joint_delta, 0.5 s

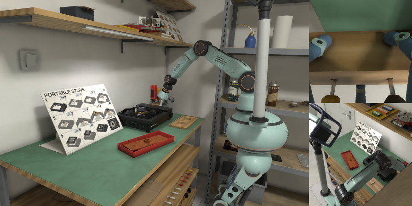R joints 14 50 84 19 19 -89, 656 -142 43, 40 -1 -92, 47 86 20, 96, tips 0 -58 147, 49 19 147, -50 29 147. Torso joints 314. Base. Camera -62 1339 443, 44 -87 -22, -89 -46 4

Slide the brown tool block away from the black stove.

R487568359464542545507t500496500i502510500m500499500 B500500500
